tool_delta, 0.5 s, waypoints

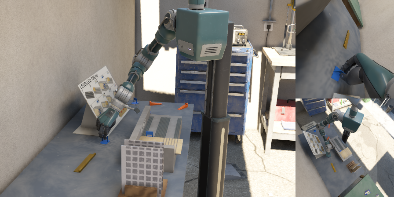R -203 774 1700, -30 94 15, -44 0 -90, 0, tips 15 40 124, 24 51 125, 7 54 125, -10 40 63, -21 39 57. Base. Camera 809, 0 32 95, 100 -1 0

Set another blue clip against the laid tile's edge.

R496498466500499499501t502513495i498492497m499494497r500501495l500501496 B500500500
